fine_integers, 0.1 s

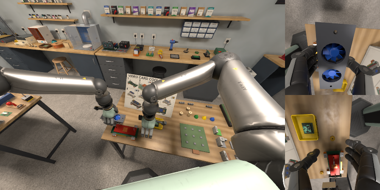R 390 -93 120, 0 1 -100, -93 36 0, 69, tips 0 -44 145, 23 43 147, 0 43 147, -23 43 147. L 505 125 112, 4 -1 -100, 93 -37 4, 50, tips 0 35 144, 23 -33 147, 0 -33 147, -23 -33 147. Base. Head -10 46. Camera 135 -14 707, 68 -12 -72, -17 -98 0
39050,-9340,12006,-17714,25858,101,6931,0,-4444,14508,2303,4256,14666,0,4257,14666,-2303,4263,14677,50490,12473,11156,25738,17473,476,4985,0,3451,14449,2303,-3306,14660,0,-3303,14656,-2303,-3283,14671,0,0,0,-1743,8040

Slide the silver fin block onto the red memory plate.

38110,-11849,12035,-17717,25860,-78,6982,0,-4453,14508,2303,4292,14667,0,4233,14662,-2303,4345,14674,48425,9967,11086,25739,17476,439,3450,0,861,13691,2303,-1713,14277,0,-1764,14275,-2303,-1653,14274,-4,-7,0,-1739,8038
